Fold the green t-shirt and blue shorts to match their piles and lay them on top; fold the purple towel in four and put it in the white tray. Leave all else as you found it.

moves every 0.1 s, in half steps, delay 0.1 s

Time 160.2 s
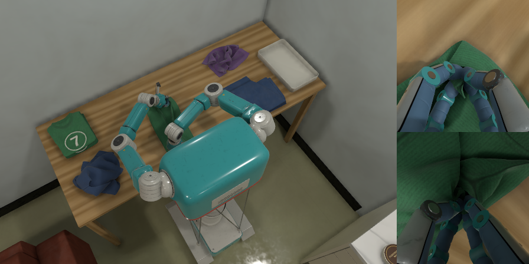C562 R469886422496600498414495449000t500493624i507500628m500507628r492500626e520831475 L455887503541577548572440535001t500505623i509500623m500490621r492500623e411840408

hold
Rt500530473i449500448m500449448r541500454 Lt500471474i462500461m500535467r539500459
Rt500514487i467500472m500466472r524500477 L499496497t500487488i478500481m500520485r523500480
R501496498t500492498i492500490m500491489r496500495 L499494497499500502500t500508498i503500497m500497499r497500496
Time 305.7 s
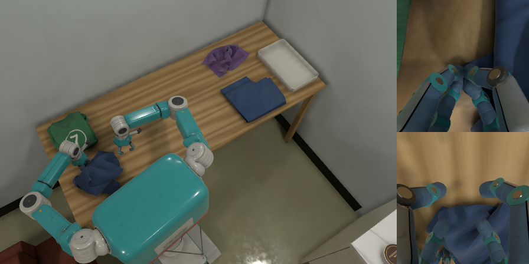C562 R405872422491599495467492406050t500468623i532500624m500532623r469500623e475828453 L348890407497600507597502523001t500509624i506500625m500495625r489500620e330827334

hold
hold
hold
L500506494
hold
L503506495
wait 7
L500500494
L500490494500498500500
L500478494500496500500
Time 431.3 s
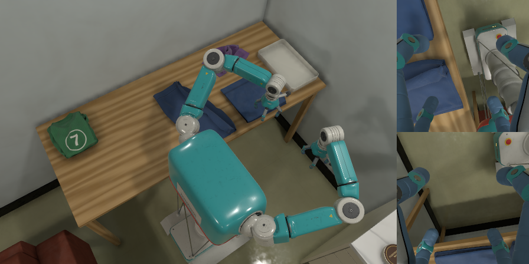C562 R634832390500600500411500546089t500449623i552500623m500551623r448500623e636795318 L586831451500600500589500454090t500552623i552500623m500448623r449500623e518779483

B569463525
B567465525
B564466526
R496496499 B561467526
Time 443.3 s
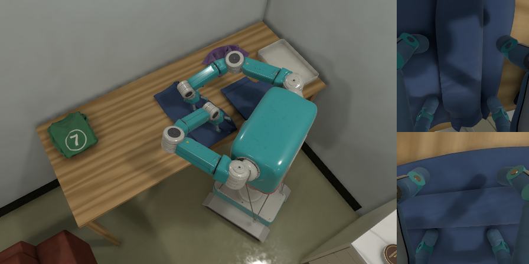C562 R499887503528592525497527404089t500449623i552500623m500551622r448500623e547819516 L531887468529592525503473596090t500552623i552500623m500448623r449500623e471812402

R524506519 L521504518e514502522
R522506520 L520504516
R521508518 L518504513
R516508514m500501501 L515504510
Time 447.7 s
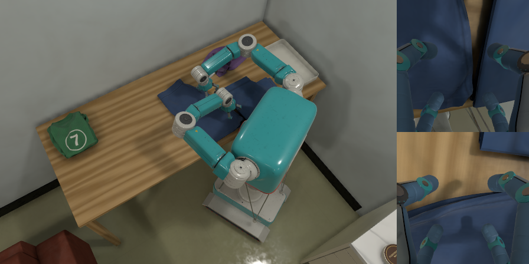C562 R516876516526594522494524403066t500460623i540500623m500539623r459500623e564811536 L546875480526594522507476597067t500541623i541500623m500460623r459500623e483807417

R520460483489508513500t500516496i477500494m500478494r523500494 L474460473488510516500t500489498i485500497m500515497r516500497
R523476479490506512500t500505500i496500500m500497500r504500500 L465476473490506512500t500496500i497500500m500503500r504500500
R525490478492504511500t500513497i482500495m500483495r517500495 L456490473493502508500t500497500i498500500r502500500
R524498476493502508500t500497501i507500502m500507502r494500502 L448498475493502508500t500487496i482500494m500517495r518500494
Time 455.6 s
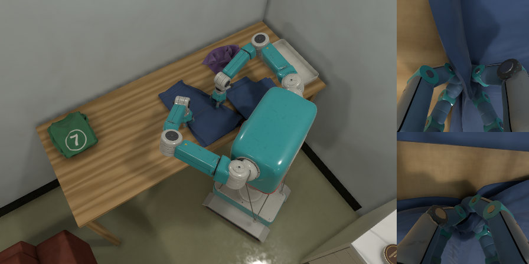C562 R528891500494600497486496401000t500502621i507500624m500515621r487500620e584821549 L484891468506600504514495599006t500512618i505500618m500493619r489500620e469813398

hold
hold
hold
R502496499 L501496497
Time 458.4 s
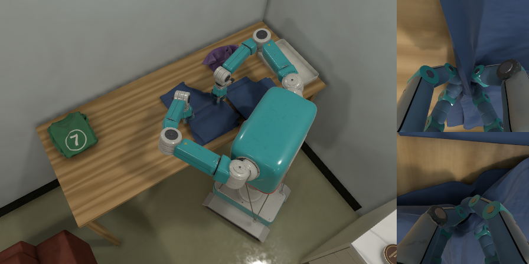C562 R529880501497600498486497401000t500502621i507500623m500514620r487500620e584814549 L484881468506600503514496599005t500512618i505500618m500493619r489500619e469807397

R505530502503500496500 L501530497
R504524500503500496500 L501524497
R503514501 L502514499
R503506501 L502506499
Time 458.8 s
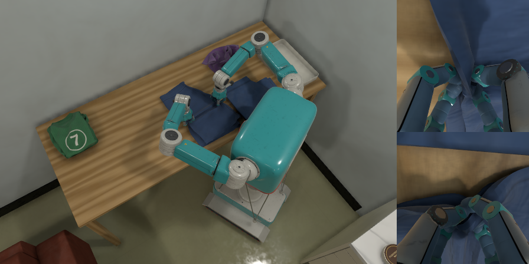C562 R529887501499600499486499401000t500502621i507500623m500514620r487500620e582818548 L484887468506600503514496599005t500512618i505500618m500493619r489500619e469811398

hold
L499498498
hold
Rt500527474i458500453m500463467r535500468
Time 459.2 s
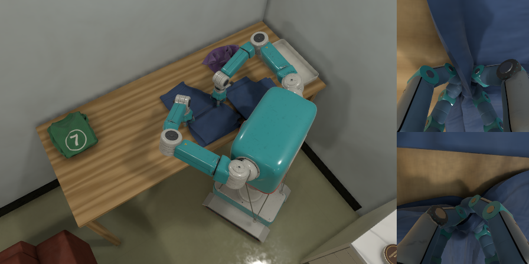C562 R530888501500600500486500401000t500502621i507500623m500514620r487500620e582819548 L484888468506600503514496599005t500512618i505500618m500493619r489500619e469812398

Rt500515485i468500470m500472479r526500480
Rt500492498i495500491m500495496r503500497
Rt500471503i522500500m500515503r484500503
Rt500466503i526500500m500520503r480500503
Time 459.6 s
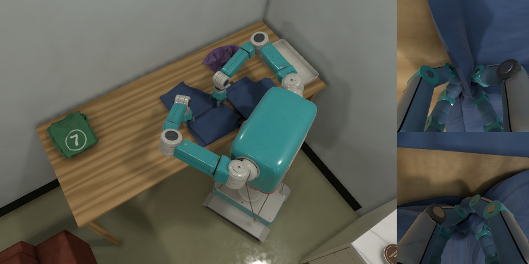C562 R530888501500600500486500401000t500500620i507500623m500514619r487500620e582819548 L484888468506600503514496599005t500512618i505500618m500493619r489500619e469812398

Rt500469503i527500501m500521504r480500503
Rt500488500i513500500m500510501r490500501
Rt500498500i504500500m500502500r497500500
Ri499500501m500499500
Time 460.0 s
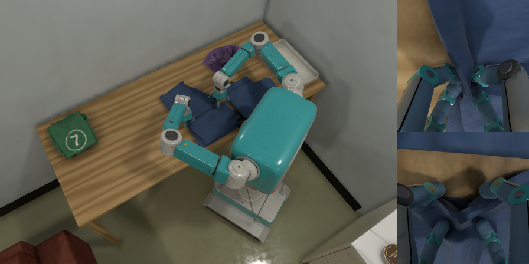C562 R530888502500600500486500401054t500466623i533500622m500533623r468500623e582819548 L484888468506600503514496599005t500512618i505500618m500493619r489500619e469812398

Rt500502500r501500500
hold
Ri499500500
hold
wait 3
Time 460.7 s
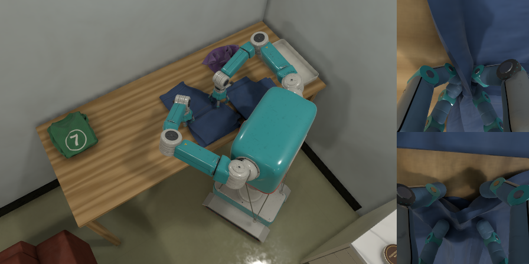C562 R530888501500600500486500401051t500468623i532500623m500532623r468500623e582819548 L484888468506600503514496599005t500512618i505500618m500493619r489500619e469812398

hold
hold
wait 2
R502486499500496500500
R501474497500492500500
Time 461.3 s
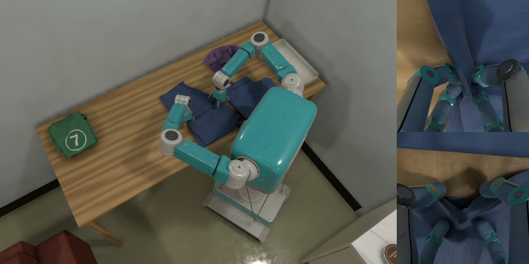C562 R530888501500600500486500401051t500468623i532500623m500532623r468500623e582819548 L484888468506600503514496599005t500512618i505500618m500493619r489500619e469812398

R498468496500490500500
R496468497502486499500
R490478494500484500500
R483490489500482500500
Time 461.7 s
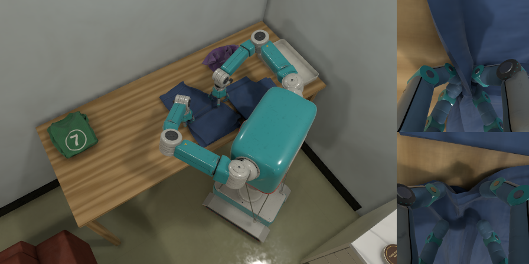C562 R529882501500600500495500400051t500468623i532500623m500532623r468500623e582815548 L484888468506600503514496599005t500512618i505500618m500493619r489500619e469812398

R481496485500484500500
R482498487500488500500
R489498492
hold
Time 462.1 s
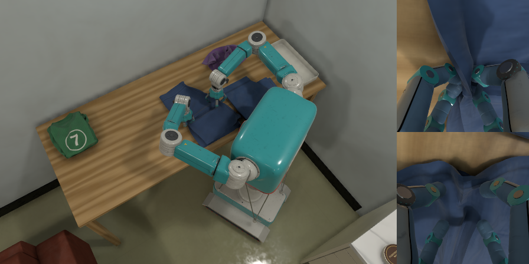C562 R525882499500600500506500400051t500468623i532500623m500532623r468500623e578815546 L484888468506600503514496599005t500512618i505500618m500493619r489500619e469812398

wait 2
R502500499t500496500i504500500m500504500r496500500
R502504499
R502510499
R500514500
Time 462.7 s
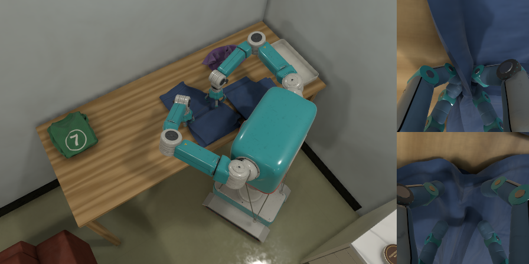C562 R525882498500600500506500400056t500465623i534500623m500534623r466500623e577816546 L484888468506600503514496599005t500512618i505500618m500493619r489500619e469812398

R499514498
R501514497
R501516497
R501516497e496506497
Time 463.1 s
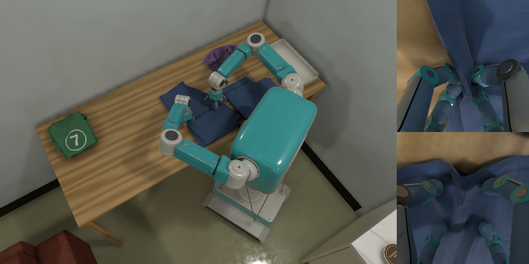C562 R524886498500600500506500400058t500464623i536500623m500536623r464500623e577818545 L484888468506600503514496599005t500512618i505500618m500493619r489500619e469812398

R499516498e496506497
R500514500e496506497
R502512499 L502498499
R502506499
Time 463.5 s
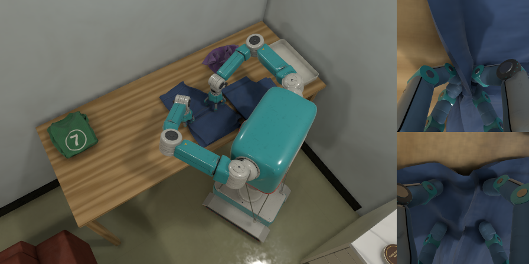C562 R524890498500600500506500400058t500464623i536500623m500536623r464500623e576820545 L484888468506600503514496599005t500512618i505500618m500493619r489500619e469812398

Rr499500501
hold
Rt500499501
Rr498500501
Rt500503500i496500500m500497500r503500500
Rt500505500i495500500m500496500r505500500
R502506499t500506500
Rt500505500i495500500m500496500r505500500
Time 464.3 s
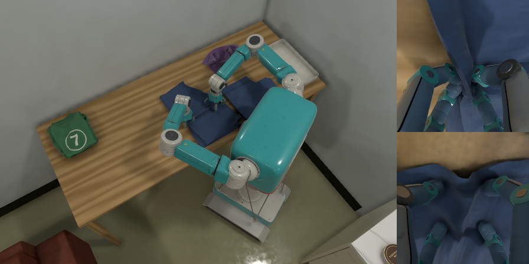C562 R524890498500600499506499400056t500466623i534500623m500535623r466500623e576820545 L484888468506600503514496599005t500512618i505500618m500493619r489500619e469812398

R503506501t500506500i495500500m500496500r505500500
Rt500506500i495500500m500496500r505500500
Rt500506500i495500500m500496500r505500500
Rt500506500i495500500m500496501r505500500
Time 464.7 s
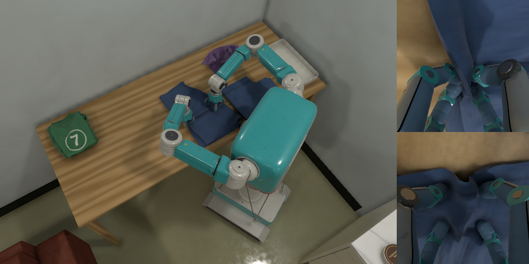C562 R524890498499600499506500400048t500472624i531500623m500533623r468500623e576820545 L484888468506600503514496599005t500512618i505500618m500493619r489500619e469812398

Rt500506500i495500500m500495501r506500500
Rt500507500i494500500m500495500
Rt500507499m500494499r506500499
Rt500507499i494500499m500493499r507500499
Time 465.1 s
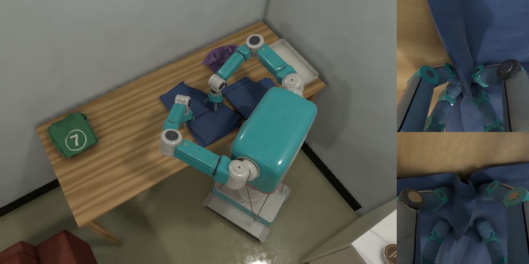C562 R524890498499600499506499400040t500477624i527500624m500531624r471500624e576820545 L484888468506600503514496599005t500512618i505500618m500493619r489500619e469812398

Rt500507499i493500499
Rr506500500
Rt500501500i494500500m500495500r506500500
Rt500501499i494500500m500495500r504500499
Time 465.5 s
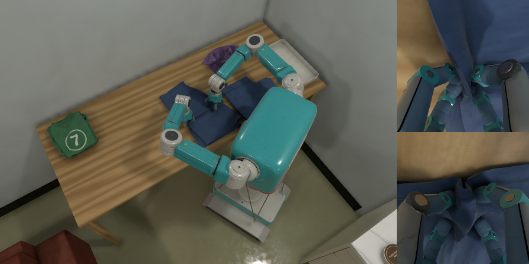C562 R524890498499600499506500400032t500483624i523500623m500528623r473500624e576820545 L484888468506600503514496599005t500512618i505500618m500493619r489500619e469812398

Ri494500500m500494500r502500499
Rt500501499i493500499m500494499
Rt500502499i496500498m500497499r503500499
Rt500515492i478500488m500478490r523500490
Rt500527482i464500473m500463475r539500475
Rt500531475i459500462m500457463r544500463
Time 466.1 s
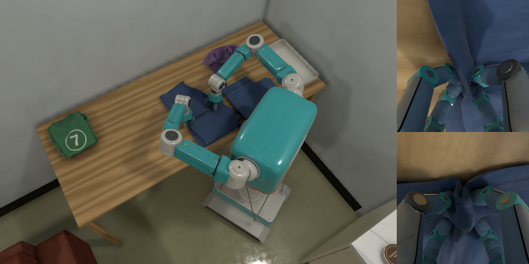C562 R524890498499600499506499400025t500485622i517500622m500523623r477500623e576820545 L484888468506600503514496599005t500512618i505500618m500493619r489500619e469812398

Rt500525480i465500467m500466471r537500468
Ri466500468m500469474r534500470 L499498498
hold
L500498500
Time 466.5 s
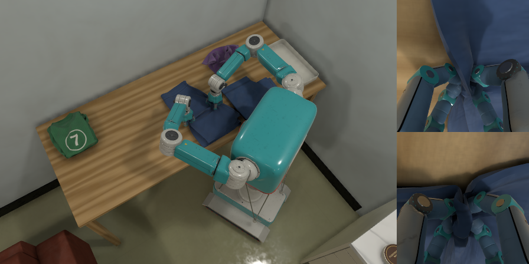C562 R523890498499600499506499400008t500491619i510500619m500512617r486500619e576820545 L485888468506600503514496599005t500512618i505500618m500493619r489500619e469812398

hold
Rr533500471 L500498500
L500498500
L503498501
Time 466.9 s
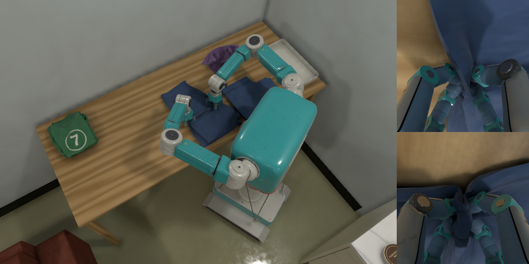C562 R524890498499600499506499400008t500491619i510500619m500512617r487500619e576820545 L485888469506600503514496599005t500512618i505500618m500493619r489500619e469812399

hold
L503496501
L503496501
L504498503
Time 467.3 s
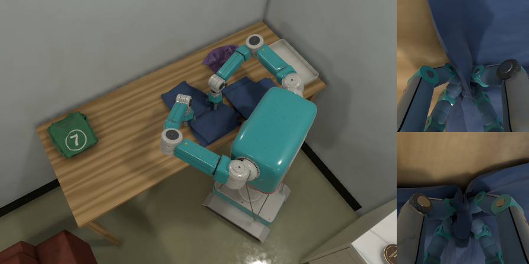C562 R524890498499600499506499400008t500491619i510500619m500512617r487500619e576820545 L486888469506600503514496599005t500512618i505500618m500493619r489500619e469812399

L504498503
L505498502
hold
L505498502
